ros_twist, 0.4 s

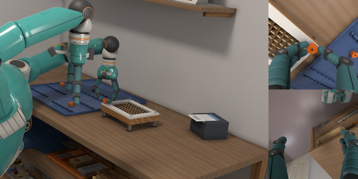R 292 -329 270, 0 0 -100, 0 100 0, 126, tips 0 -75 146, 12 74 147, -12 74 147. L 477 242 84, 0 0 -100, -92 40 0, 24, tips 0 21 145, 12 -20 147, -12 -22 147. Base. Camera 177 -1576 637, 22 94 -26, 97 -20 11

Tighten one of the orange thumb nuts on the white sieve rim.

right_twist: {linear: {x: 0.000, y: 0.000, z: 0.000}, angular: {x: 0.00, y: 0.00, z: 0.00}}
right_gripper: {position: 0.126}
right_thumb: {thumb_x: 0.000, thumb_y: 0.000, thumb_z: 0.000}
right_index: {index_x: 0.000, index_y: 0.000, index_z: 0.000}
right_middle: {middle_x: 0.000, middle_y: 0.000, middle_z: 0.000}
left_twist: {linear: {x: 0.002, y: -0.005, z: -0.002}, angular: {x: 0.00, y: 0.00, z: 2.05}}
left_gripper: {position: 0.028}
left_thumb: {thumb_x: 0.000, thumb_y: 0.005, thumb_z: 0.000}
left_index: {index_x: 0.000, index_y: -0.006, index_z: 0.000}
left_middle: {middle_x: 0.000, middle_y: 0.000, middle_z: 0.000}
cmd_vel: {linear: {x: 0.000, y: 0.000}, angular: {z: 0.000}}
